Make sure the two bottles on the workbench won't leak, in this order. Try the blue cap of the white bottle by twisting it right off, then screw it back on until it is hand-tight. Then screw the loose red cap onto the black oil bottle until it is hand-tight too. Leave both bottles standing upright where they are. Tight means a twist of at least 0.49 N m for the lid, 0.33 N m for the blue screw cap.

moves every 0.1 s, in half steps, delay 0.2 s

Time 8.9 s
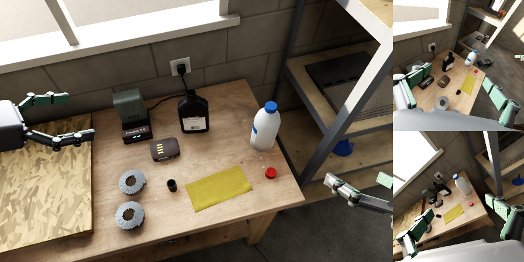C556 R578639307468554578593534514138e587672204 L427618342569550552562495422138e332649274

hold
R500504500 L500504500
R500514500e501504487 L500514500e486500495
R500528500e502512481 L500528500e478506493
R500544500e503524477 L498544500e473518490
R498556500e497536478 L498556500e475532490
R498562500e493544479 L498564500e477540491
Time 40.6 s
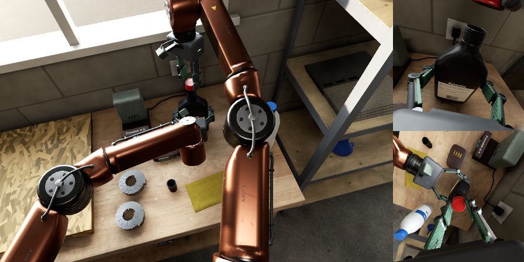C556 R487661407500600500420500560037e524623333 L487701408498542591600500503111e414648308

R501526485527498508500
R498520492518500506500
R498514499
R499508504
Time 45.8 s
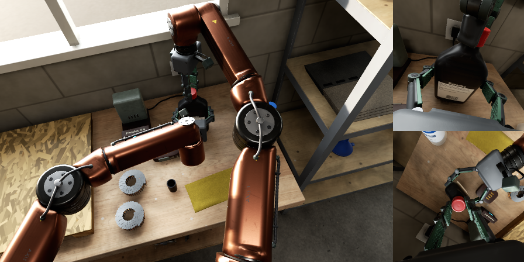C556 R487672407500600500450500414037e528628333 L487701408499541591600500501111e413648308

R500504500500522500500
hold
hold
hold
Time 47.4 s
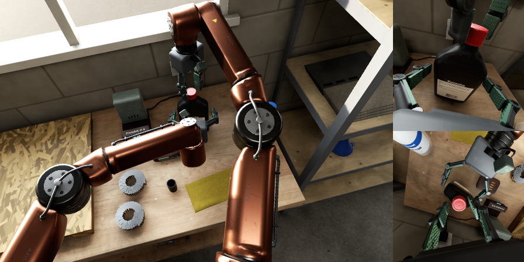C556 R487670407500600501433500426058e529626333 L487700404498541591600500502137e412645309

R562410475528500505500 L503438386500498500500
R566420474530500505500 L504436392
R558440477526500504522 L502448415
R543460483519500503500 L500460442
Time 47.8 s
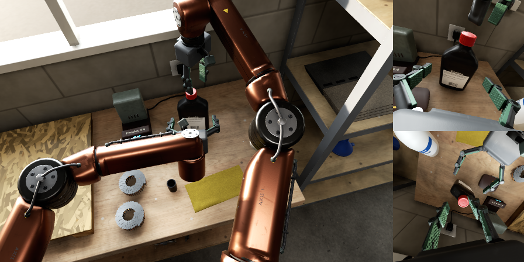C556 R495656404498599514433509426058e544620326 L487691387498541591600499502137e407636309

R524476490 L500476465
R511488495504500501500
hold
hold
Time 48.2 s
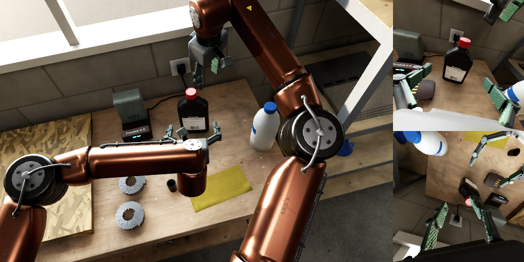C556 R502649401496597525433516428075e553619321 L488684377498541591600499503137e406632308

hold
hold
hold
hold
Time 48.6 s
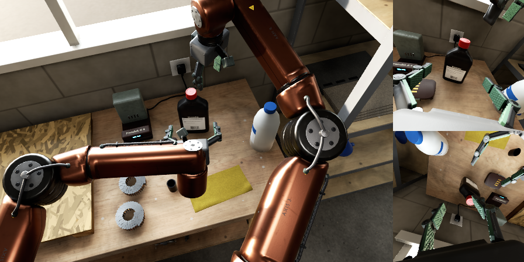C556 R502649401496597525433516428080e553619321 L488684377497541591600500503137e406632308

hold
hold
hold
hold
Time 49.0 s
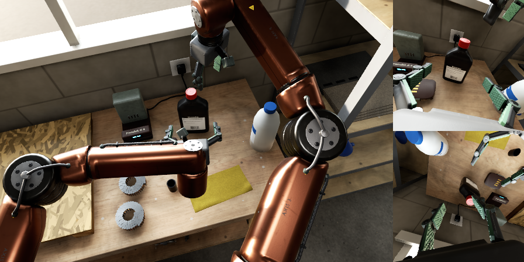C556 R502649401496597525433516428080e553619321 L488684377497541591600500503137e406632308

done
